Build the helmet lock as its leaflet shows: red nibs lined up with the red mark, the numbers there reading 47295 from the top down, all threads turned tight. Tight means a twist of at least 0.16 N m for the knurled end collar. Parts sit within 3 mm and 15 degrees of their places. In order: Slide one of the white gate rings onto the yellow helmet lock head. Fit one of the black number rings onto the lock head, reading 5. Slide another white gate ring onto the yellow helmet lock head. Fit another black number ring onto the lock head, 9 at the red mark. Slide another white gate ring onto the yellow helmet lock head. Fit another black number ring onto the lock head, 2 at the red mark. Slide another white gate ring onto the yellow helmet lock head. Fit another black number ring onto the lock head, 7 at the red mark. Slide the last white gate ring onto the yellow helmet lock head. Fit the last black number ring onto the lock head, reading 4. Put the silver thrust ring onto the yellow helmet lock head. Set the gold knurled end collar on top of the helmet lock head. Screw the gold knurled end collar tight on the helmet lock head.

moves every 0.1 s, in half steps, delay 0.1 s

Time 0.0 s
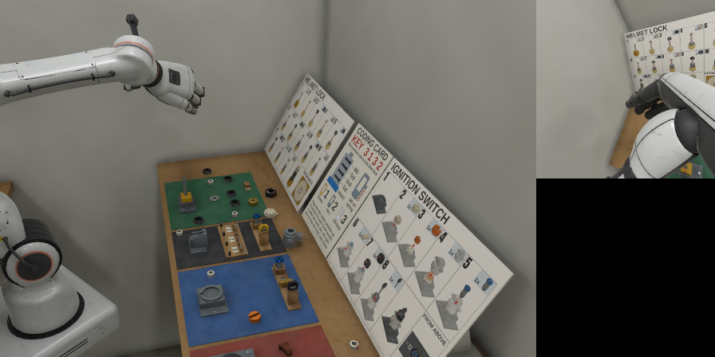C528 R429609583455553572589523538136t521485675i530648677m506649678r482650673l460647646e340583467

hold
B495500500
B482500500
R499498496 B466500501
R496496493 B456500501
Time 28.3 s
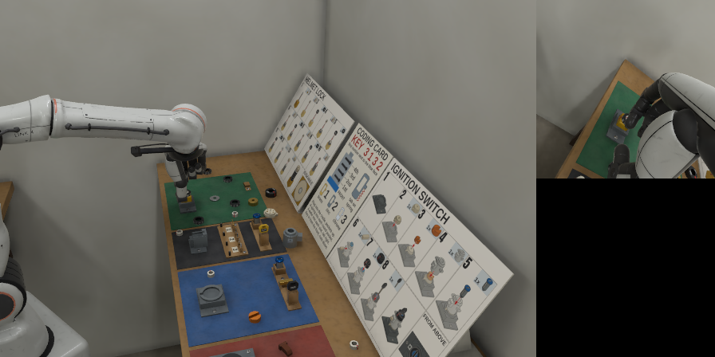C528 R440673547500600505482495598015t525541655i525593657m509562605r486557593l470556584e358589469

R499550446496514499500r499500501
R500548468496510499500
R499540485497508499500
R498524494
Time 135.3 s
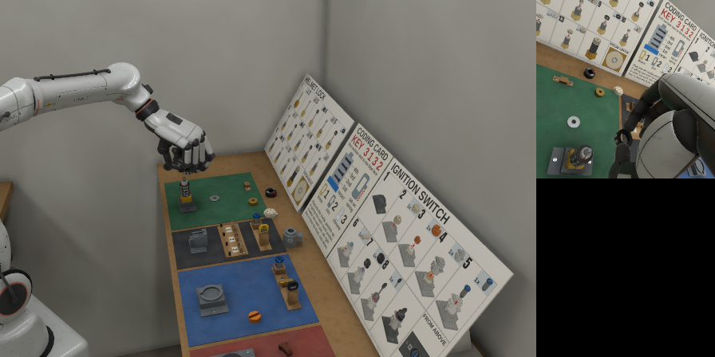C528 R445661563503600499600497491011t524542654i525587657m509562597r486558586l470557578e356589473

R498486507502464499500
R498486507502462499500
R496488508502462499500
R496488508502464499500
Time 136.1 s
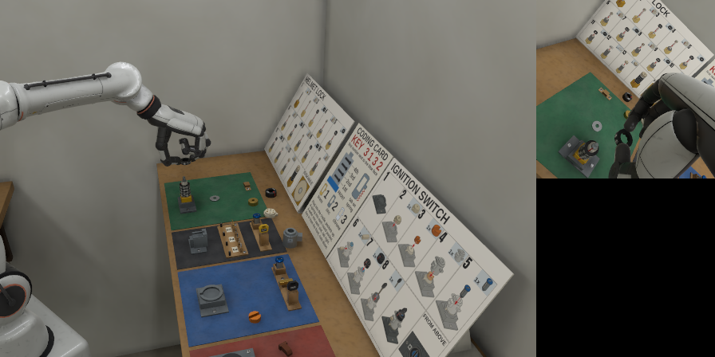C528 R443656568503600501588497547011t524542654i525587657m509562597r486558586l470557578e351589466

R496498512502464499500
R495504510503464501500
R499510509503462501500
R499514504503462501500
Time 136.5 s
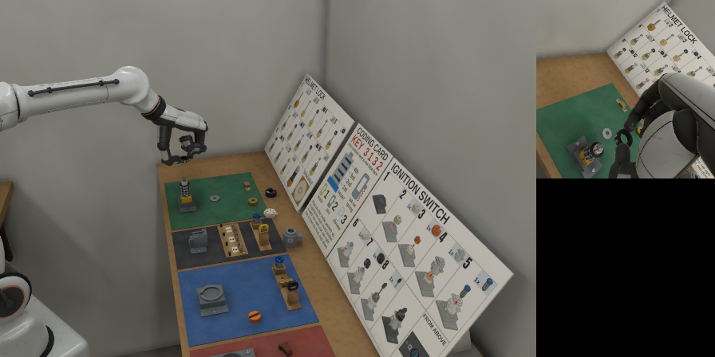C528 R442657571503600502571497570011t524542654i525587657m509562597r486558586l470557578e351589466

R499514503503464501500
R501514502503464501500
R501516502503462501500
R500516500501464504500
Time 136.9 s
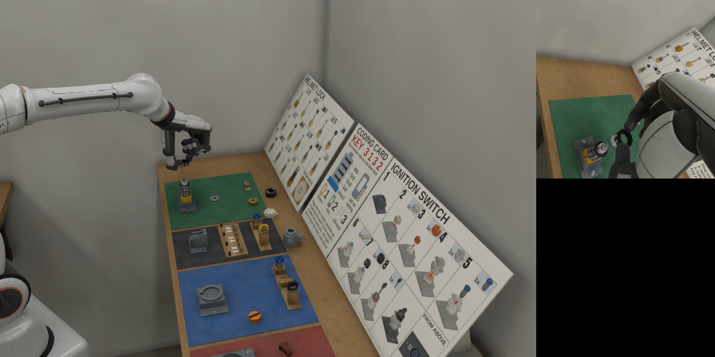C528 R442660572503600503548496587011t524542654i525587657m509562597r486558586l470557578e354589468

R500516500501464504500
R502514499501462502500
R500514500501462502500
R500514500501464502500
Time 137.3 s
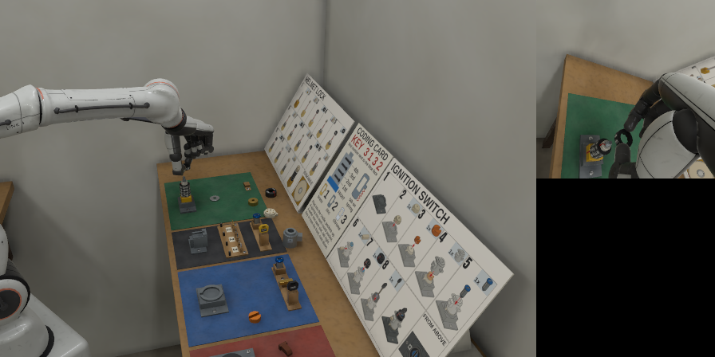C528 R442664572502600503521497598011t524542654i525587657m509562597r486558586l470557578e359590472

R500514500501468502500
R499512498501472504500
R499508498501478502500
R499504498501488502500
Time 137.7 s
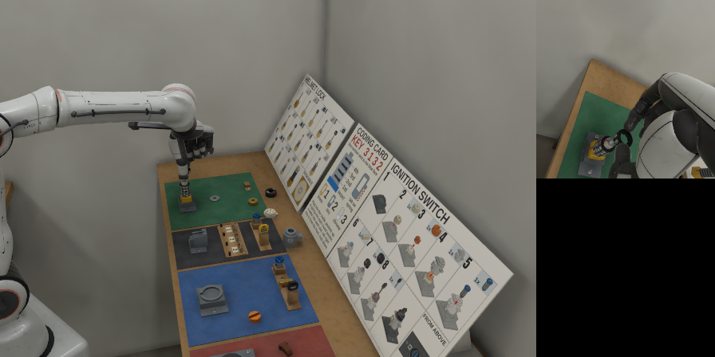C528 R442667572501600504500496600011t524542654i525587657m509562597r486558586l470557578e365591476

R499500498501496502500
R499500498
hold
hold
R497500499498506501500
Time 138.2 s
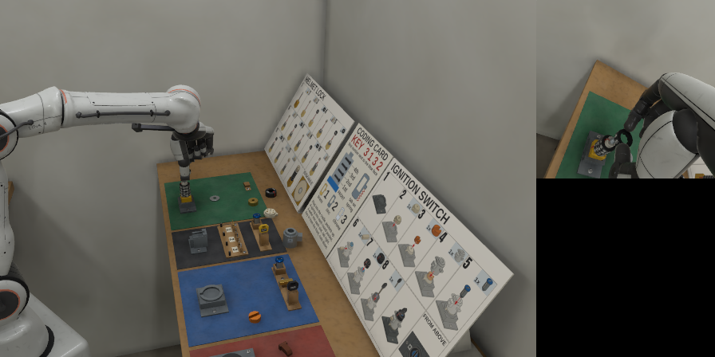C528 R442667572500600504498496600011t524542654i525587657m509562597r486558586l470557578e366591476

R496502499496514501500
R492504501496520501500
R492506501496522499500
R494514500496516499500
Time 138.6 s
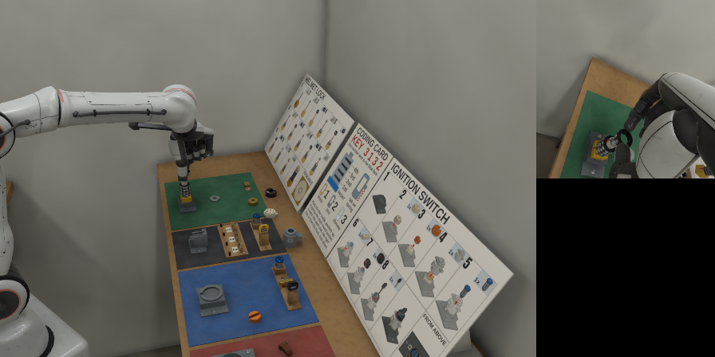C528 R441668572499600501509499600011t524542654i525587657m509562597r486558586l470557578e363590475

R496520499497508499500
R497522499
R497514499
R499506496
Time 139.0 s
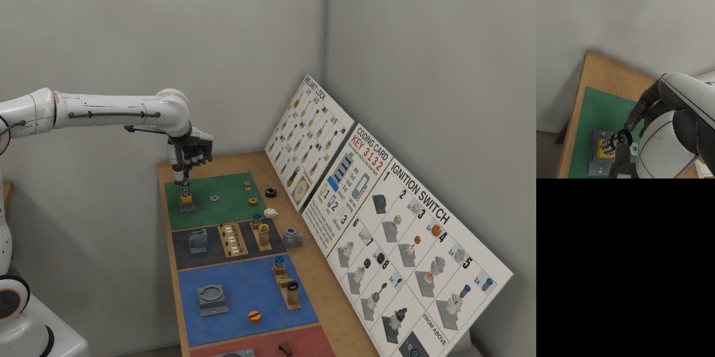C528 R441672573499600499515501599011t524542654i525587657m509562597r486558586l470557578e362590475

hold
R497500499
R496500501
R499500503
